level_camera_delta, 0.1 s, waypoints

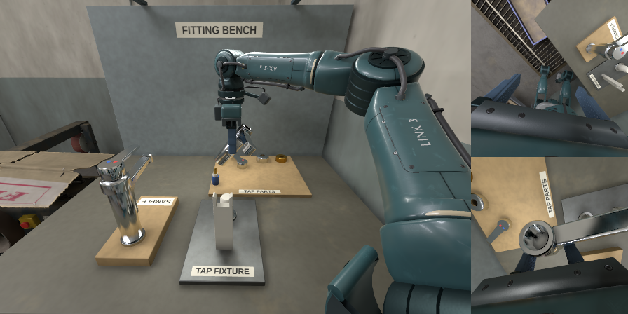R -8 207 509, 1 100 1, -1 1 -100, 48. L -328 34 117, 0 100 0, 81 0 59, 110. Base. Head -36 26. Camera 370, 0 43 90, 100 0 0

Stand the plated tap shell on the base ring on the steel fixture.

R485498440498500465490 L500500499500500500500 B500500500 E503500
